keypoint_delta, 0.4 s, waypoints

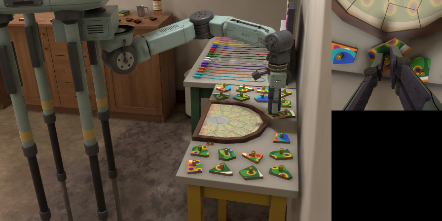R 361 632 1270, 1 100 0, 12 0 99, 10. Base. Camera 707, -2 44 90, 100 5 0

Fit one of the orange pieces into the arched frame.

R461500523492500512507500486
